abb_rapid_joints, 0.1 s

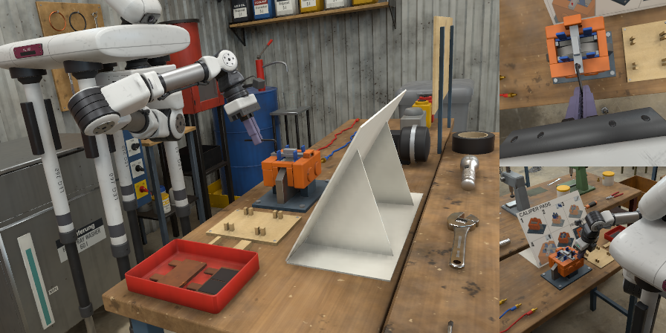R joints 78 103 -58 143 -76 89 64, 567 -4 157, 36 3 -93, 9 -100 1, 4. Torso joints 580. Base. Camera 1107 -962 400, -49 82 -28, 87 48 -11
MoveAbsJ [78.4,103.1,-58.4,142.8,-76.2,88.5,64.0], vmax, fine, tool0;
g_MoveTo 3.8;
Set_torso [580.2];
Set_base [0.0,0.0,0.0];

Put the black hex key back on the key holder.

MoveAbsJ [78.3,103.6,-57.5,142.1,-75.2,89.2,64.0], vmax, fine, tool0;
g_MoveTo 0.0;
